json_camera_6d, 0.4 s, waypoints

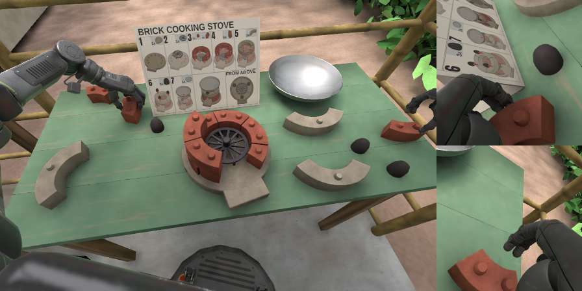R 604 -80 604, 1 57 82, 13 -81 57, 64, tips 15 7 124, 24 86 126, 6 86 125, -10 40 66, -21 39 60. L -311 -138 715, 1 58 82, -97 21 -13, 41, tips 15 -18 124, 23 -73 125, 6 -73 125, -9 -40 61, -21 -39 55. Base. Head 11 52. Camera 1343, -1 -57 -82
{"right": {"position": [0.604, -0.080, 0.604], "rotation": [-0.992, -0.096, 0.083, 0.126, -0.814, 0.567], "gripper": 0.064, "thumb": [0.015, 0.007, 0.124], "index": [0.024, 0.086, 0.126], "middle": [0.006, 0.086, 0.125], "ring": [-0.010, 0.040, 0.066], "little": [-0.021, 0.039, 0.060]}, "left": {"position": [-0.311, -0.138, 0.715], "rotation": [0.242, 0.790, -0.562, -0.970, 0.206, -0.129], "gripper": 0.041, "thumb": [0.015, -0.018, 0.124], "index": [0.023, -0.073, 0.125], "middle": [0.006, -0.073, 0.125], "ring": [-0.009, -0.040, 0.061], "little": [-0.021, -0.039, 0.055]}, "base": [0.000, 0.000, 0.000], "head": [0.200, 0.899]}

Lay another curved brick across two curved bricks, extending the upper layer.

{"right": {"position": [0.604, -0.080, 0.604], "rotation": [-0.992, -0.096, 0.083, 0.126, -0.815, 0.566], "gripper": 0.064, "thumb": [0.015, 0.007, 0.124], "index": [0.024, 0.086, 0.126], "middle": [0.006, 0.086, 0.125], "ring": [-0.010, 0.040, 0.066], "little": [-0.022, 0.040, 0.059]}, "left": {"position": [-0.299, -0.172, 0.634], "rotation": [0.357, 0.763, -0.539, -0.934, 0.295, -0.201], "gripper": 0.026, "thumb": [0.017, -0.050, 0.115], "index": [0.022, -0.056, 0.121], "middle": [0.005, -0.057, 0.120], "ring": [-0.009, -0.041, 0.057], "little": [-0.021, -0.041, 0.052]}, "base": [0.000, 0.000, 0.000], "head": [0.200, 0.899]}
